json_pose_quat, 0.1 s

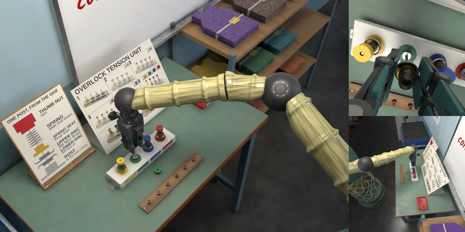R 870 157 133, 0 0 -100, 27 -96 0, 29. Camera 32 509 1291, 56 -36 -75, -55 -84 -1
{"arm": {"position": [0.870, 0.157, 0.133], "rotation": [0.001, -0.991, -0.135, -0.002], "gripper": 0.029}}

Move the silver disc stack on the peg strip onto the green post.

{"arm": {"position": [0.870, 0.157, 0.128], "gripper": 0.026}}
